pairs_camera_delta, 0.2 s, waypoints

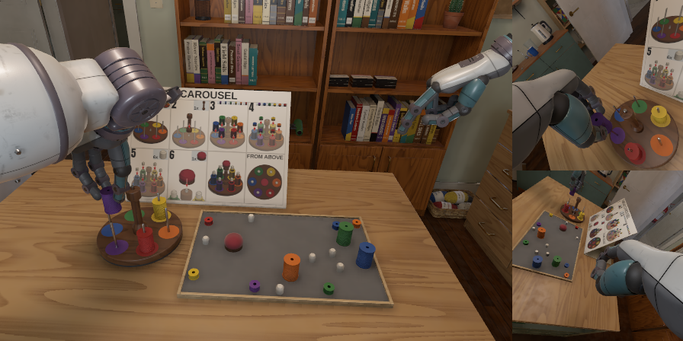R 392 -84 720, -3 86 51, -95 -18 24, 0, tips 44 96 117, 40 136 150, 8 50 80. L -279 37 646, -2 86 51, 90 24 -37, 22, tips 22 -37 153, 34 -80 155, 9 -79 155. Camera 530, 3 -86 -50

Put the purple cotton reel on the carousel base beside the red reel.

R: position x=+0 y=+0 z=+0 thumb thumb_x=+0 thumb_y=+0 thumb_z=+0 index index_x=+0 index_y=+0 index_z=+0 middle middle_x=+0 middle_y=-1 middle_z=+0 | L: position x=-9 y=+11 z=+6 rotation rx=-0.3 ry=-0.8 rz=-0.1 grip=-15 thumb thumb_x=-1 thumb_y=-11 thumb_z=-3 index index_x=-1 index_y=+6 index_z=-2 middle middle_x=+0 middle_y=+7 middle_z=-2
